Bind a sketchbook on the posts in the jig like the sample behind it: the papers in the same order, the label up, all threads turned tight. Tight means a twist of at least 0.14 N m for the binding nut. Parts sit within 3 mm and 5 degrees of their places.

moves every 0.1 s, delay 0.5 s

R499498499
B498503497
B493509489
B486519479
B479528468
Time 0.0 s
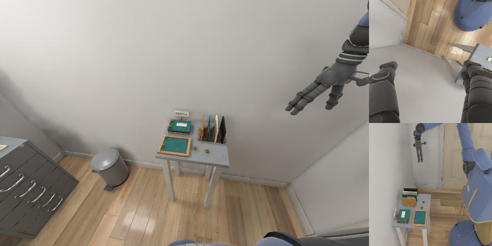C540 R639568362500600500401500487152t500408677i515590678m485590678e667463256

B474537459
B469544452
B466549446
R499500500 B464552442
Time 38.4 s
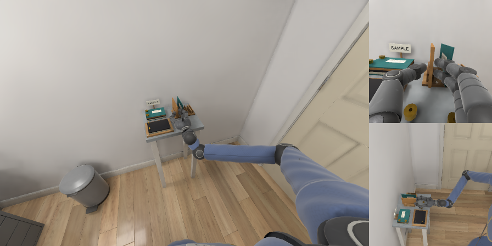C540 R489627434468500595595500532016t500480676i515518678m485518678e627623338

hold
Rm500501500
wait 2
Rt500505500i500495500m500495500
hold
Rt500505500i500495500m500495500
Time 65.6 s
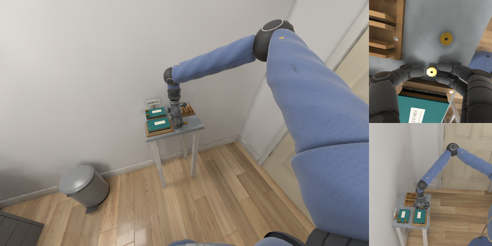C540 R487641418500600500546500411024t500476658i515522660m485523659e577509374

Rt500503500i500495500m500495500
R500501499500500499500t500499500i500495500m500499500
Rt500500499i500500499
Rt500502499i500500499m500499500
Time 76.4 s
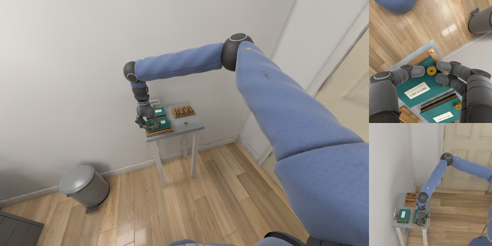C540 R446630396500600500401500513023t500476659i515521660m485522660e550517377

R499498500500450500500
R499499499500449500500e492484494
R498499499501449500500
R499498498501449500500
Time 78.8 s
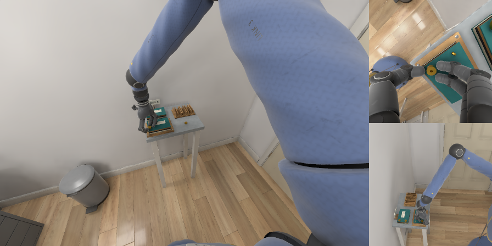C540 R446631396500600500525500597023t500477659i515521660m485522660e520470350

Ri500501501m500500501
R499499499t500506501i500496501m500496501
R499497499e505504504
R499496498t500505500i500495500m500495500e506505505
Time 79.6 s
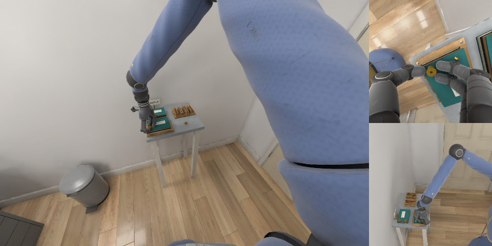C540 R446631396500600500521500598016t500481659i515519660m485519660e522472352

Rt500504498i500497498m500498498
Rt500505498i500495498m500497498
Rt500503499i500497499m500498499
R499498499500512500500i500496499e514515514
R499498499500532500500t500503499m500498499e528529527
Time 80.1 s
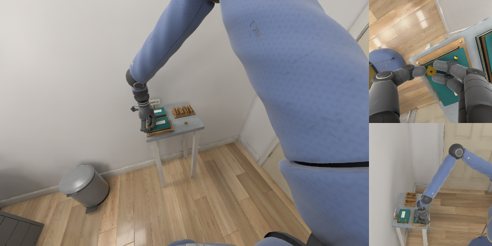C540 R446631396500600500521500598012t500480658i515515660m485514660e523472352

R500500499500547500500t500503498i500495498m500496498
R499500499500552500500t500504498
R499499499500553500500m500496498
R499499499500553500500m500496498
R499499499500552500500t500504498
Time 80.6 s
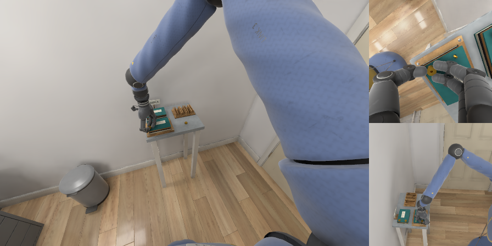C540 R446631396500600500542500591009t500482658i515514660m485514660e529477357

R499499499500551500500i500496498e509522512
R500499499500551500500
R500499499500552500500
R500499499500552500500e507522510
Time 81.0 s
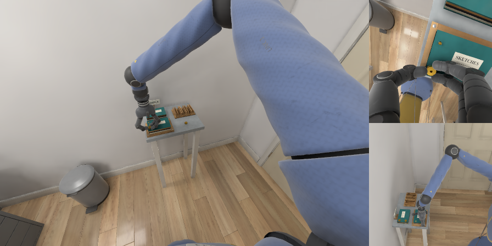C540 R446631396500600500594501535008t500482658i515513660m485513660e537487364

R500499499500550499500
R500499499500547499500
R500499499500544500500e505518507
R500499499500544500500e502510504
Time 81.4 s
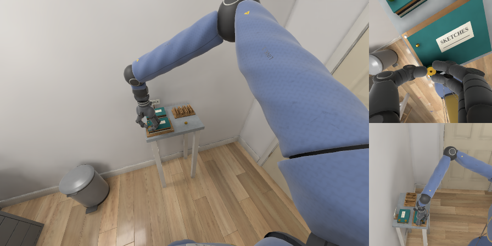C540 R446631397499600500591501460008t500482658i515513660m485512660e543496369

R500499499500547500500
R500499498500550500500e504517506
R500500498500550500500
R500499498500550500500
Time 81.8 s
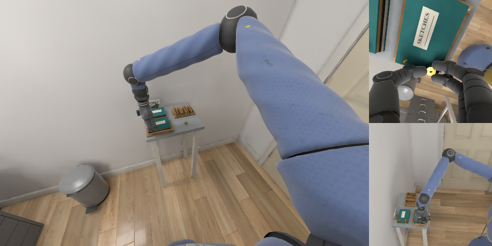C540 R446631397500600500535500406008t500481658i515512660m485512660e545503372

R500499498500549500500e503520506
R500499498500549500500
R500499498500549500500e502516504
R500499498500549500500
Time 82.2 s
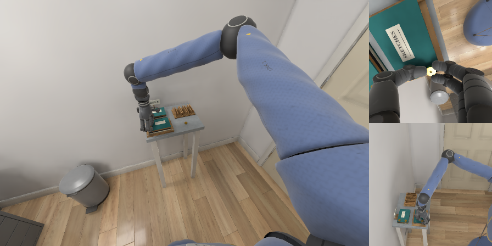C540 R446631397500600500472500404008t500481658i515512660m485512660e547509374

R500499497500549500500
R499499498500549500500
R499499498500550500500e500515503
R499499497500549500500
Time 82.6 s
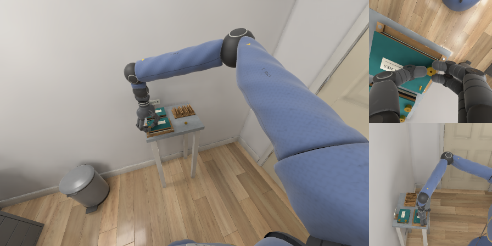C540 R446631397500600500410500456008t500482658i515512660m485513660e550516376

R499499497500546500500e498500500
R499499498500544500500e497495499
R499499498500545500500
R499499498500547500500e501512502
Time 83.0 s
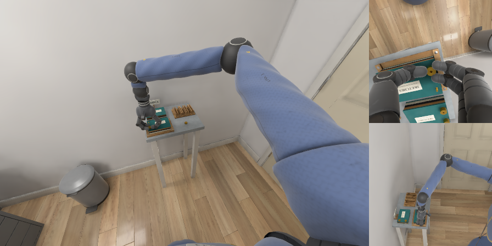C540 R446631396500600500402500519008t500482658i515513660m485513660e551523378

R499499498500541500500
R499499498500523500500
hold
hold
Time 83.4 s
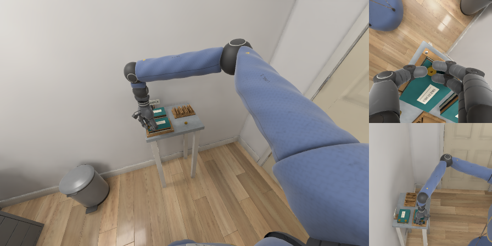C540 R447631396500600500436500577008t500482658i515513660m485513660e551524378

Ri500497498
Rt500501499i500499499m500498499
Rt500499500i500501500m500501500
Rt500498500i500502500m500502500
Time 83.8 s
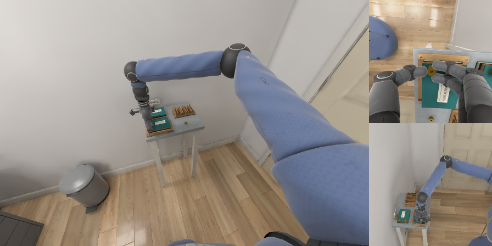C540 R446631396500600499470501595008t500482658i515513660m485513660e551526378

Rt500497500i500503500m500503500
Rt500496500i500504500m500504500
Ri500507500m500507500
hold
Rt500499501i500503500m500503500
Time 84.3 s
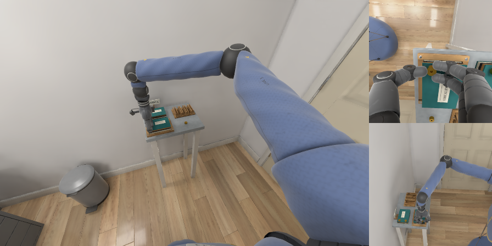C540 R446630396500600499469501595011t500481658i515515660m485515660e551526379

hold
R499499499501499500500
R499498499501484500500
R500497499500464500500
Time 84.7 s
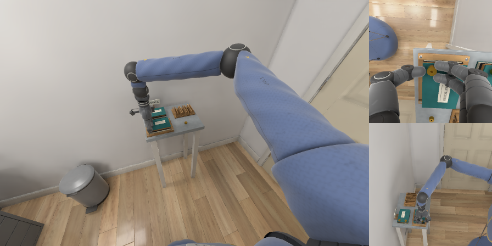C540 R446631396500600499469501595020t500477658i515520660m485520660e551526379

R500496499500453499500e497488498
R500497499500451499500e495485497
R499498500500451500500
R499499500500451500500e497487497
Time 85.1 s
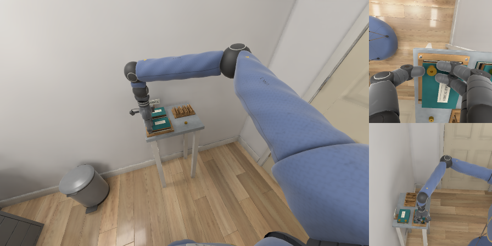C540 R446631396500600500466500594023t500477659i515522660m485522660e551525378

R500499500500451500500
R499498500500451500500e495485496
R499499499500451500500
R499498499500451500500
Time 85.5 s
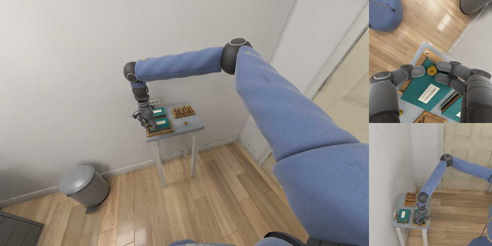C540 R447630396500600500410500543023t500477659i515522660m485522660e550520377

R499499500500451500500e493484495
R499499499500450500500
R499498499501450500500
R499499499501449500500e492485494
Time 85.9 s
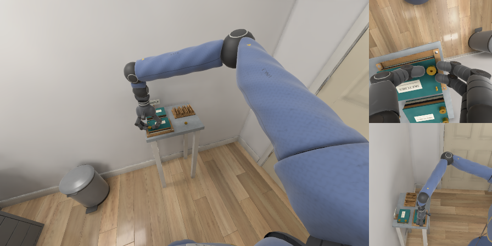C540 R446630396500600500404500471023t500477659i515522660m485522660e549513375

R499498500500449500500
R498498499500449500500e489482492
R498498499500449500500
R499499499501449500500
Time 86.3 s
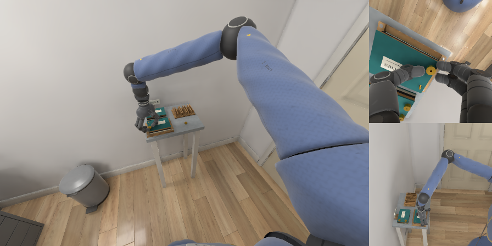C540 R446630397500600500441500419023t500477659i515522660m485522660e546505373

R499499499501449500500e489483491
R499498499500448500500
R499498498500448500500
R498499498500448500500e486482489
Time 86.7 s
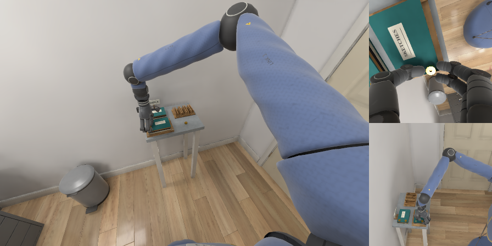C540 R446630397500600500523500403023t500477659i515522660m485522660e542496369

R499499498500448500500
R499498499501447500500
R500498498500446500500
R500499498500446500500e482483485
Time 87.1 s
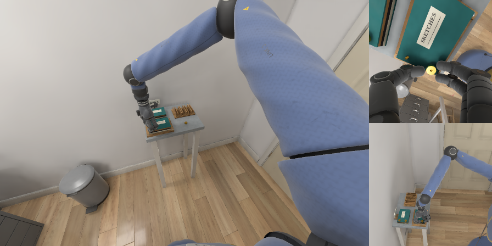C540 R446630397500600500585500447023t500477659i515522660m485522660e538488365

R499500499500447500500
R500500498500447500500
R500500498500446500500
R500500499500448500500
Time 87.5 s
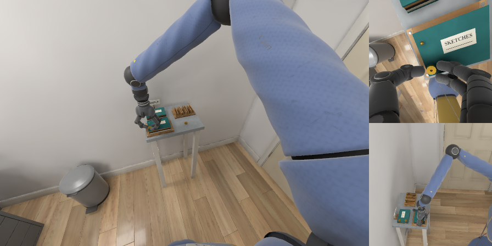C540 R446630396500600500597500523023t500477659i515522660m485522660e531480359

R500500499500465500500
R500499500501486500500
hold
R500499499500500500500
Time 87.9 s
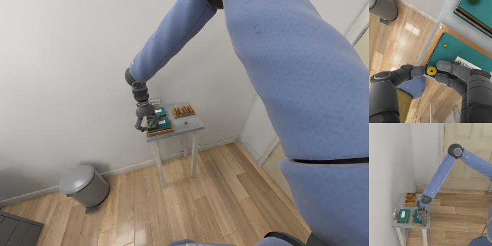C540 R446630396500600500559500581023t500477659i515522660m485522660e523472352

hold
Rt500504500i500497500m500498500
Rt500506500i500495500m500495500
Rt500506500i500495500
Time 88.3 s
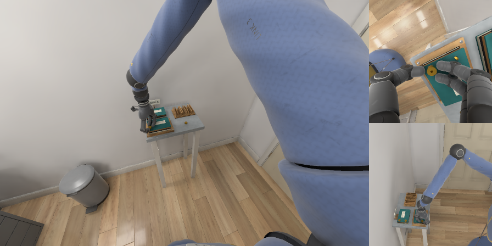C540 R446631396500600500521500598023t500477659i515522660m485522660e520470349

Ri500495500m500495500
Rt500498500i500495500m500495500
Rt500499499i500499500m500499500
Rt500502498i500499499m500500499
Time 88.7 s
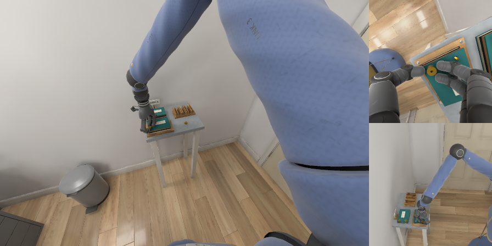C540 R446631396500600500521500598019t500479659i515520660m485521660e520470349

R499499499t500505497i500498498m500499498
R499499499500502500500t500506497i500496497m500497498
R499499499500518500500e504507507
R499499499500539500500t500505498i500495498m500496499e521519521
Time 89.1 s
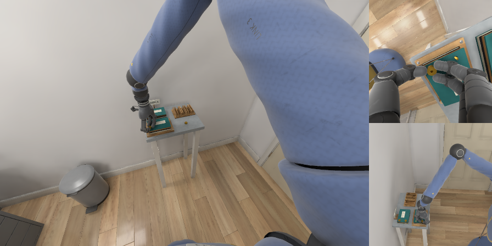C540 R446631396500600500521500598013t500480659i515516661m485516660e520470349

R499498500500551500500e530528528
R501499500500554500500
R500499499500554500500m500496498
R499499499500553500500
R500499499500553500500t500505498e512521514
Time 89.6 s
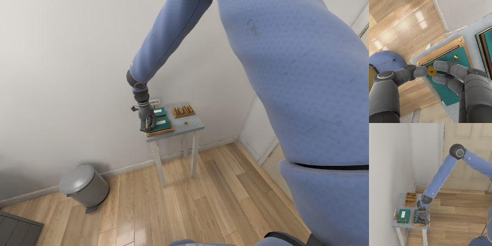C540 R446631396500600500539500592009t500483657i515515659m485515659e524473353

R500499499500553500500
R500499498500552500500
R500499498500551500500
R500499498500551499500e508522511
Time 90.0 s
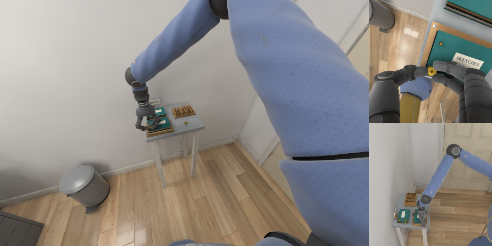C540 R446631396499600500596501527008t500483658i515514659m485514659e534483362

R500499498500551499500
R500500498500551500500e507522510
R500500498500550500500
R500499497500547500500
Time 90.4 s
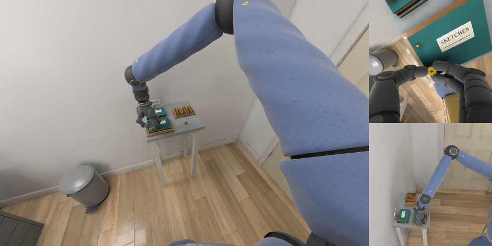C540 R446631397499600500591501459008t500483658i515514659m485514659e541492367

R500499497500543500500e504515506
R500499497500544500500e500509503
R499499497500548500500
R499499497500550500500e504518506
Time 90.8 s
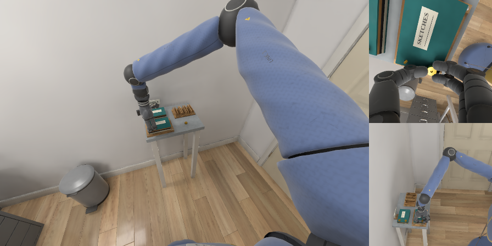C540 R446631397500600500538500407008t500483658i515514659m485514659e544500371

R499500497500550500500
R499499497500549500500
R499499497500549500500e503517505
R499499497500549500500
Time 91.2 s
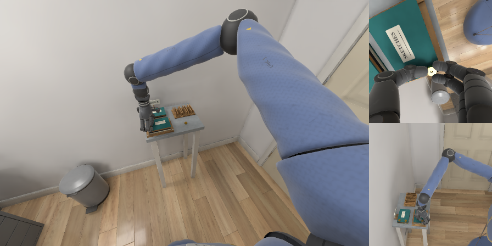C540 R447631397500600500471500404008t500483658i515514659m485514659e547505373

R498499497500549500500
R498499497500549500500
R499500497500549500500e502516504
R499499498500549500500
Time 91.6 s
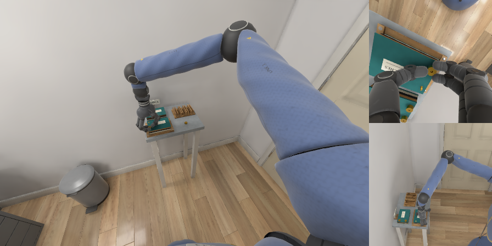C540 R447631397500600500414500450008t500484658i515514659m485515659e549513375

R498499498500549500500t500503499i500496498m500495498
R499499498500549500500e502516503
R499499498500549500500
R499500499500544500500
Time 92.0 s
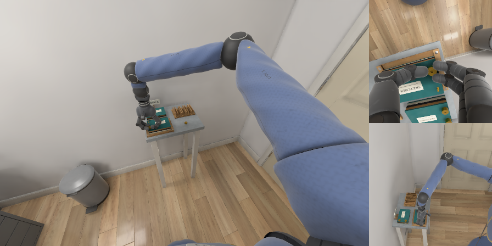C540 R447631396500600500405500530008t500484658i515514660m485515659e551520377

R499499499501525500500
hold
R499499499500501500500
Rm500496498
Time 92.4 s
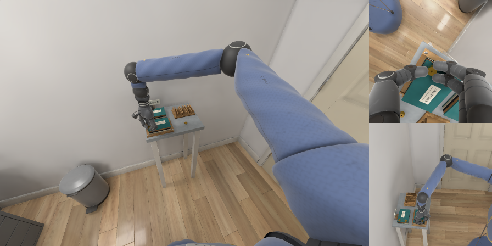C540 R447631396500600499441500581008t500484658i515514660m485515660e551526379

Rt500502500i500498499m500498499
Rt500501500i500499500m500499500
Rt500499500i500501500m500501500
Rt500498500i500503500m500502500
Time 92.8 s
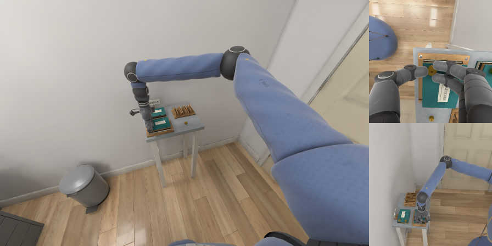C540 R446631396500600500470500595008t500483658i515514659m485514660e552528379

Rt500496500i500504500m500504500
Rt500495500i500506500m500506500
hold
hold
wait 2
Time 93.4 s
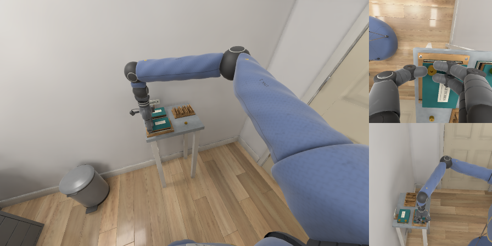C540 R446631396500600500470500595012t500481658i515516660m485516660e552528379

R500499499500494500500
R500498499500475500500e498493499
R500497499500458500500
R500496499501452500500e497485497
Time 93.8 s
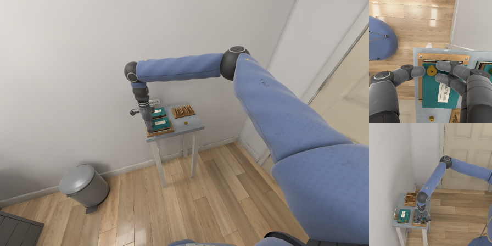C540 R446631396500600500470500595021t500477658i515521660m485521660e552528379

R499497499501451500500e496486497
R500498500500451499500
R499498500500451500500e496487497
R499499500500451500500
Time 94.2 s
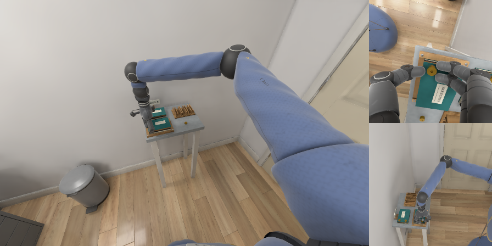C540 R447631396500600499440500580022t500477658i515521660m485521660e552526378

R499498500500451500500
R499498499500451500500e494485496
R499499499500451500500
R499498500500451500500
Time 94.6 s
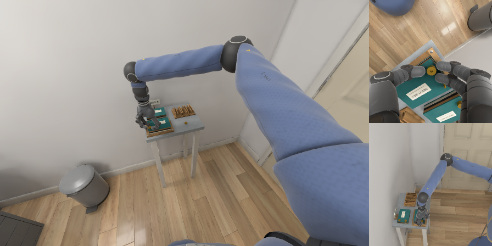C540 R447630396500600500402500519022t500477658i515521660m485521660e550518377

R499499499500450500500e493485495
R499499500501450500500
R499499499501451500500
R499498499500451500500e491483493
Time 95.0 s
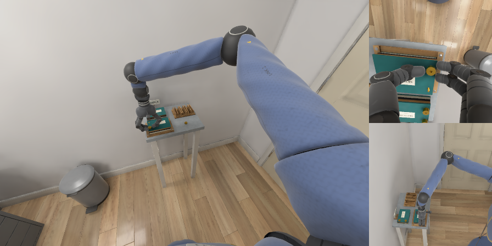C540 R447630397500600500420500440022t500477658i515521660m485521660e549511375

R499498499500449500500
R498498499500449500500
R499499499501449500500
R499499499501449500500e488482491
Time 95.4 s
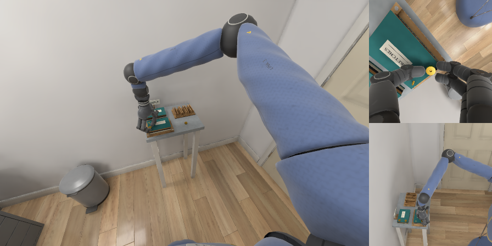C540 R446630397500600500472500404022t500477658i515521660m485521660e546504373

R499499498500449500500
R498498498500449500500
R499498498500448500500e486482489
R499499499500448500500
